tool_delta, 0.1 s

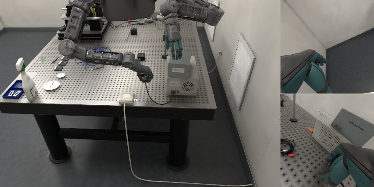R -8 844 1247, -5 98 17, 95 0 31, 27, tips 18 27 124, 21 69 126, 3 68 125, -12 61 122. L 138 572 1086, 0 100 0, -21 0 98, 96, tips 15 12 123, 21 -106 124, 4 -106 125, -13 -107 122. Base. Camera 941, -2 61 79, 100 4 0

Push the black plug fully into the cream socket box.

R492480498505501470485t504552468i498461482m502479491r500500500 L500500500 B500500500
